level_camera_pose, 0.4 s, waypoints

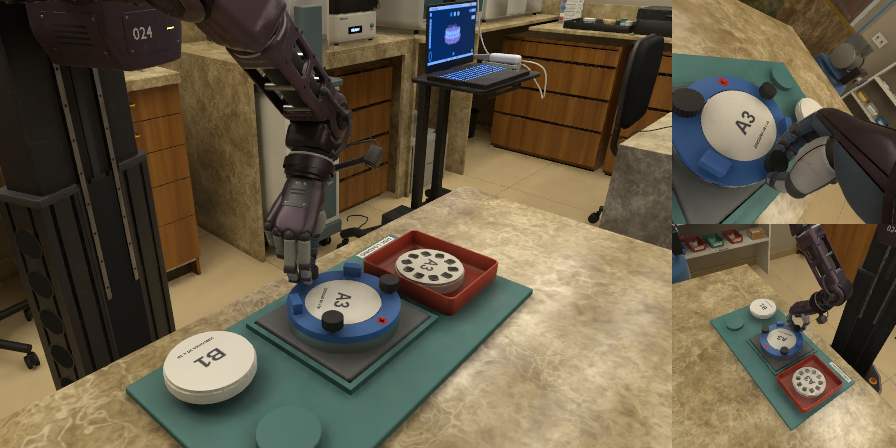R -39 362 585, 0 100 2, -30 2 -95, 17, tips 12 23 104, 20 54 106, 6 52 105, -9 36 47, -18 35 43. Base. Camera 427, 0 45 89, 100 0 0
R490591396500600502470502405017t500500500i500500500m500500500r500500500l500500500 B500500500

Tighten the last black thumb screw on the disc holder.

R491590396500600502470502405024t500495500i500504500m500504500
